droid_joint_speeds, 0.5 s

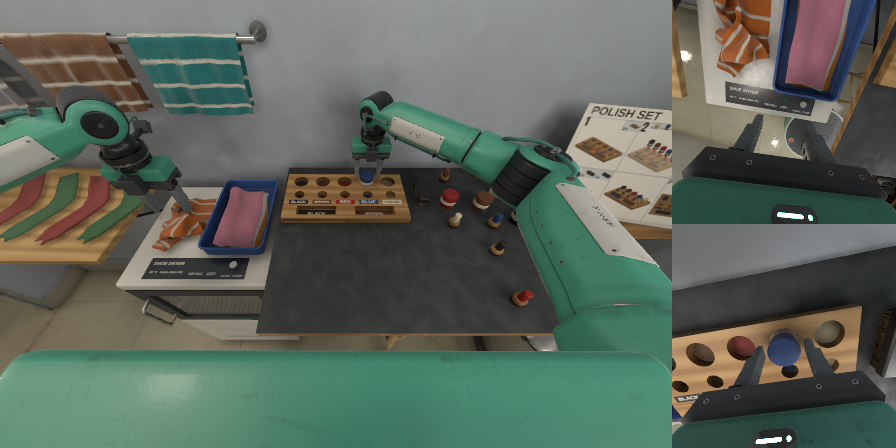R joints 82 19 -83 68 -99 91 -133, 718 -101 908, 0 0 -100, 1 -100 0, 58. L joints 93 74 -85 119 94 -97 46, 478 381 1009, 0 0 -100, 0 -100 0, 60. Torso joints 607. Base. Head 0 52. Camera 131 2 1391, 61 0 -79, 0 -100 0

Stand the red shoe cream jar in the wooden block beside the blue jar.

[0.06, 0.14, 0.03, 0.15, 0.05, 0.08, 0.00, 0.45, 0.00, 0.00, 0.00, 0.00, 0.00, 0.00, 0.00, 0.45, 0.000, 0.000, 0.000, 0.000, 0.00, 0.00]
